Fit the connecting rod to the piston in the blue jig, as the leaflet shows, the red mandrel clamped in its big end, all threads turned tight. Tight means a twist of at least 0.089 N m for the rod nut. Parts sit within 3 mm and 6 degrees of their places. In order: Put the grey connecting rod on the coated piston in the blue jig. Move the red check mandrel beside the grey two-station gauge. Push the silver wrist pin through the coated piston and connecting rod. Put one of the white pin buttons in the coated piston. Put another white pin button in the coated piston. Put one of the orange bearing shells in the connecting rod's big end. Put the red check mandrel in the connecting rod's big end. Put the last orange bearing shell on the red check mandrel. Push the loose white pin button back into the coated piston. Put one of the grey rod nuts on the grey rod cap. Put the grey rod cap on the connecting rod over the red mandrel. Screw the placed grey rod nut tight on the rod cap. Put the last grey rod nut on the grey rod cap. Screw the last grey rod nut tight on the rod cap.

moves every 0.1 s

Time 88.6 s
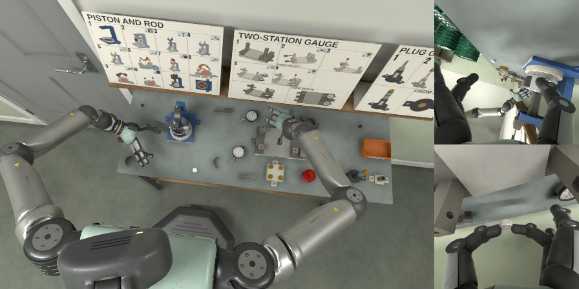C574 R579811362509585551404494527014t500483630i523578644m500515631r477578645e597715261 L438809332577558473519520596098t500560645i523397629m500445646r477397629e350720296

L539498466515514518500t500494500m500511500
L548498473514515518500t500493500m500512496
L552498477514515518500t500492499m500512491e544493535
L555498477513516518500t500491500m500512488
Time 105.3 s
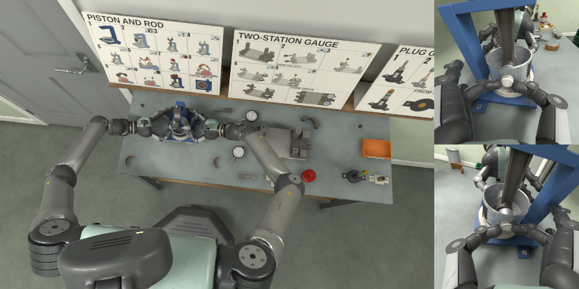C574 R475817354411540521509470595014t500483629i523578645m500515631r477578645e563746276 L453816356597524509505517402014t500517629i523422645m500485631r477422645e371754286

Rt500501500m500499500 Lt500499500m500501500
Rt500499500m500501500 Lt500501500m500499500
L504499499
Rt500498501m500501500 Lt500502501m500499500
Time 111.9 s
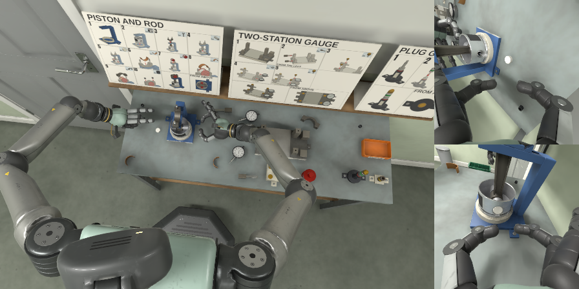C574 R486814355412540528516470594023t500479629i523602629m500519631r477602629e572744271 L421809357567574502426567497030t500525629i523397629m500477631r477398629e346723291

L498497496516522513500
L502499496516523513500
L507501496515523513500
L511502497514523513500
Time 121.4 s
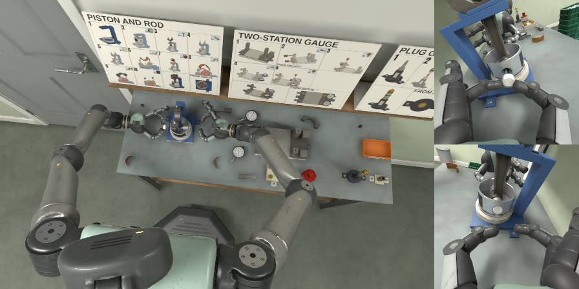C574 R486814355412540528516470594023t500479629i523602629m500519631r477602629e572744271 L447815357598518494488535407014t500519630i523415643m500487630r477422645e380744301

L507503499489498495500t500489493m500516490e528504506
L502499498496499498500t500488493m500517489e513501503
Lt500491495i500496498m500512493r500501500
L500499498t500494496m500509495
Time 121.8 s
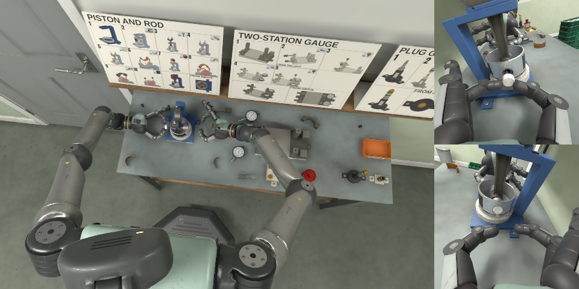C574 R486814355412540528516470594023t500479629i523602629m500519631r477602629e572744271 L448816357599515495490529405014t500519630i523414642m500487630r477423645e386745302

hold
hold
hold
Lt500493496r500499500
Lm500510494
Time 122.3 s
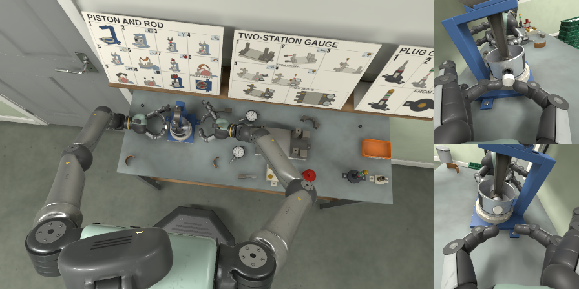C574 R486814355412540528516470594023t500479629i523602629m500519631r477602629e572744271 L448816357599515495490529405014t500519630i523412641m500487631r477423645e387745302

L500497497
hold
hold
hold
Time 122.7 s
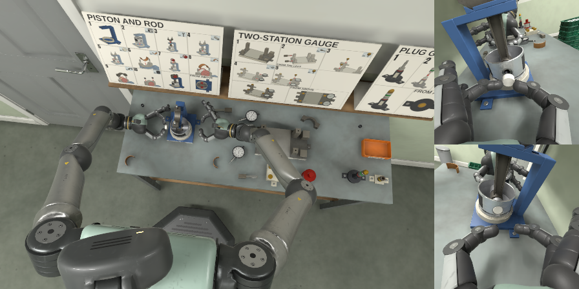C574 R486814355412540528516470594023t500479629i523602629m500519631r477602629e572744271 L448816356599515495490529405014t500519630i523412641m500487630r477422645e386745302

R494502502 L503499498500498501500
R487505505 L506499498500496501500
R483506506 L506500498500495500500
R481506507 L505499497500495500500
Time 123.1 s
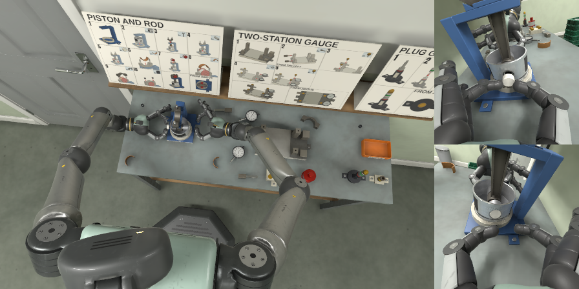C574 R481816357412539528516471594023t500479629i523602629m500519631r477602629e567746273 L450816357599516500496529404014t500519630i523412641m500487630r477422645e384747300

R483504504
R488501501
R494500499
hold
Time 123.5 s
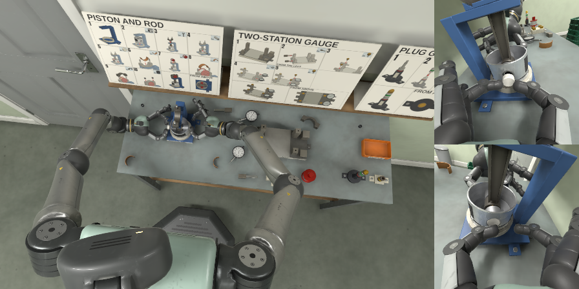C574 R476817358412540528516470594023t500479629i523602629m500519631r477602629e563747275 L450816356599516502497529404014t500519630i523412641m500487630r477422645e383748298

hold
hold
hold
L502498498500500501500
R499499499 L504498499
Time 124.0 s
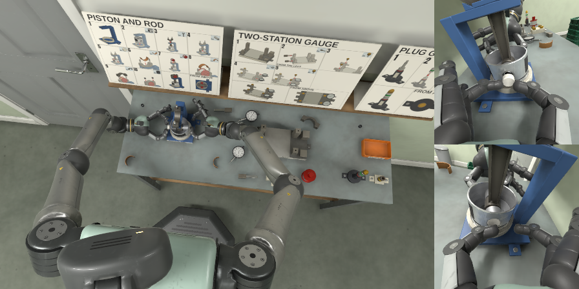C574 R476817358412540528516470594023t500479629i523602629m500519631r477602629e563747275 L451816356599516502497529404014t500519630i523412641m500487630r477422645e383748298

L504499499
R498499499e498497504 L504498499
Rt500501500
hold
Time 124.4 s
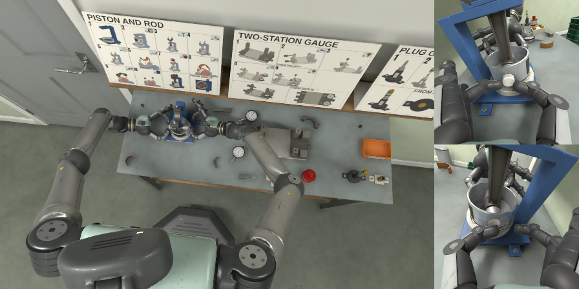C574 R476817358412540528516470594022t500479629i523602629m500519631r477602629e563746276 L452816357599517502497529404014t500519630i523412641m500487630r477422645e384748298

R498499499 L501498498
R497499499
L501499499
hold
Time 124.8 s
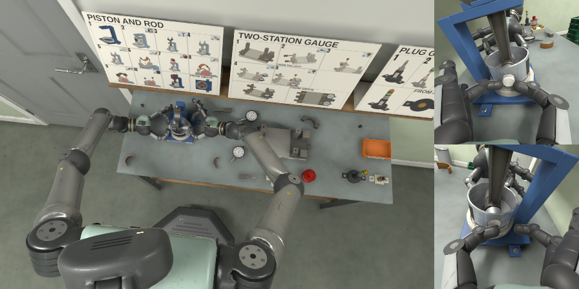C574 R476817358412540528516470594021t500480628i523602629m500519631r477602629e563746276 L453816357599517502497529404014t500519630i523412641m500487630r477422645e384748298

Rt500499501
Lt500491495m500512493
L501499498t500490494m500514491
Lt500489493m500516490
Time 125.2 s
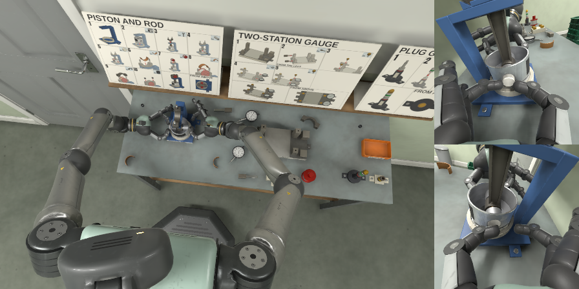C574 R476817358412540528516470594021t500480628i523602629m500519631r477602629e563746276 L453816357599517502497529404014t500519630i523412641m500487630r477422645e384748298

Rt500498501 Lt500487493m500518489
L501499497t500486492m500520487
Lt500485491m500520486
Rt500498502 Lt500487492i500501500m500518488
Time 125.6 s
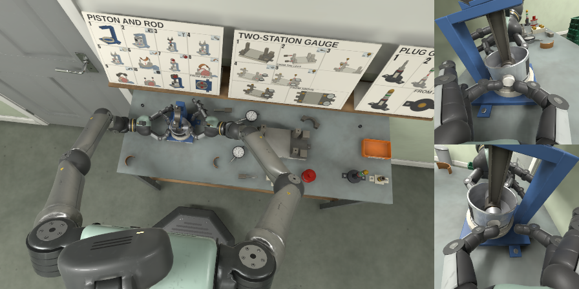C574 R475817358412540528516470594022t500480628i523602629m500519631r477602629e563746276 L453816356599517502497529404014t500519630i523412641m500487630r477422645e384749298

L500498498t500491495i500501501m500513493r500502501
R497499499 Lt500493496i500502501m500510495
Rt500498502 L501498499i500503502r500501500
Li500502501
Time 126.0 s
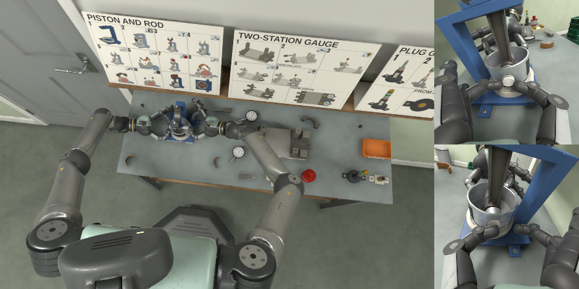C574 R476817358412540528516470594022t500480628i523602629m500519631r477602629e563746276 L453816357599517502497529404014t500519630i523414642m500487631r477424646e384749298

Lr500499499
hold
Li500501500
R496499499
L501499498i500502501
Rt500498503 Li500504502
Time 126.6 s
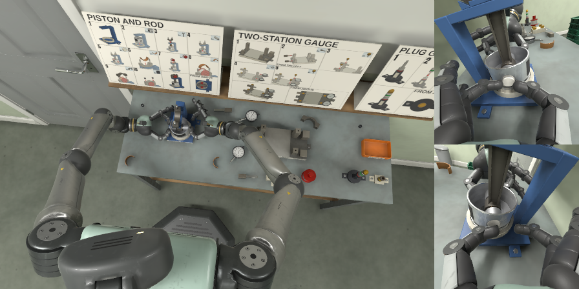C574 R476817358412540528516470594022t500480628i523602629m500519631r477602629e563746276 L453816357599517502497529404014t500519630i523416643m500487631r477423645e384749298

L501498498
Rt500497503 L502498498
Li500502501m500511494
R495499499 L503498498t500491495m500513492
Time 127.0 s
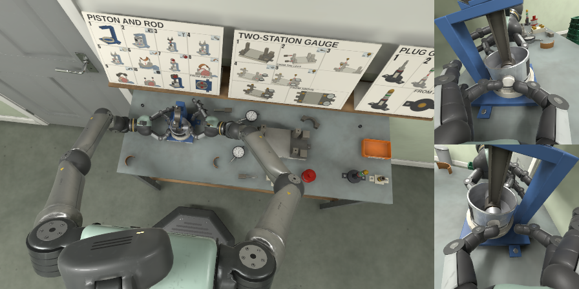C574 R476817358412540527516470594022t500480629i523602629m500519631r477602629e563746276 L453816357599517502497529404014t500519629i523420644m500487631r477423645e384749298

Lt500490494m500516490r500499500
L503498498500500500500t500488493i500501500m500518488
Lt500487493m500521486
Lt500485492i500501500m500523484
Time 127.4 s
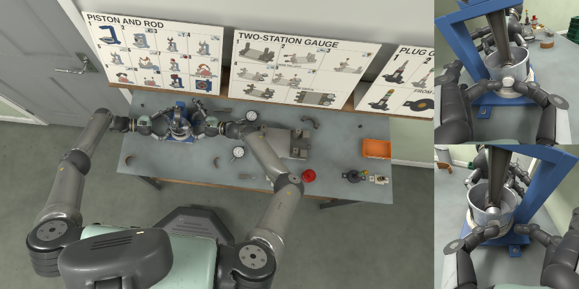C574 R476817358412540527516470594022t500480629i523602629m500519631r477602629e563746276 L453816356599517502497529404014t500519629i523421645m500487631r477422645e384749298

Lt500486492i500501500
hold
Lm500522484
Rt500496503
hold
R497499499 L502498499
R500499499 L501498499
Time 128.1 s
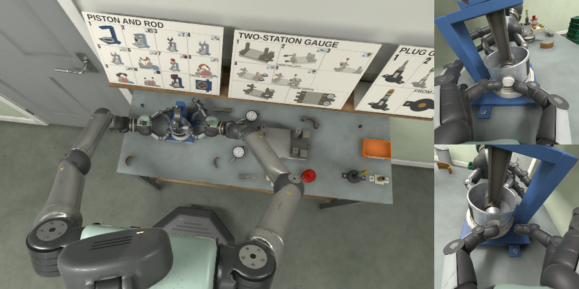C574 R476817359412540527516470594022t500479629i523602629m500519631r477602629e563746276 L453816357599517502497529404014t500519629i523422645m500487631r477422645e384749298

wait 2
Lt500488493m500520487r500501500
Lt500487492m500521485
Rt500498501 Lt500490495m500517490
Lt500496498m500506497r500499500
Lt500501500m500500501
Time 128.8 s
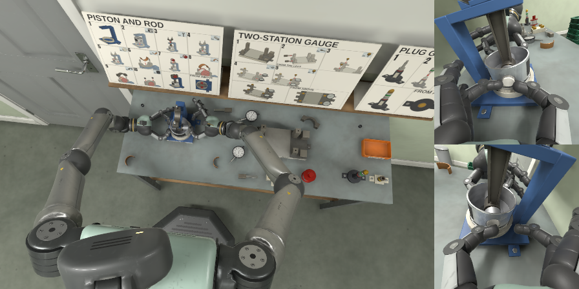C574 R476817359412540528516470594023t500478630i523602629m500519631r477602629e563746276 L453816357599517502497529404014t500519629i523422645m500487631r477423645e384749298

Rt500498500 L501498498m500499500
Rt500499500 Lt500501500
Lt500502500m500498499
Lt500504500m500496500
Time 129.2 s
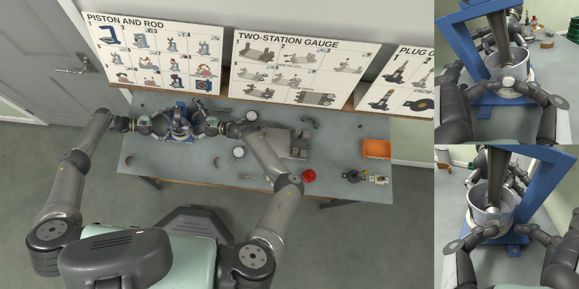C574 R476817359412540528516470594023t500479629i523602629m500519631r477602629e563746276 L453816357599517502497529404016t500520629i523422645m500486630r477422645e384749298

Lt500506500m500496500
hold
Lt500503500i500498499m500498500r500499499
Lt500499500i500488494m500498500r500487493
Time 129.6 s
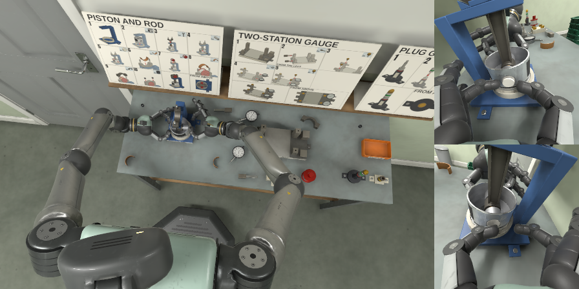C574 R476817359412540528516470594023t500479629i523602629m500519631r477602629e563746276 L454816357599517502497529404025t500524629i523422645m500482631r477421645e384749298

Lt500497500i500483491r500486492
Rt500500501 Li500486492r500486492
Lt500497500i500487491r500487491
Li500491492r500489492
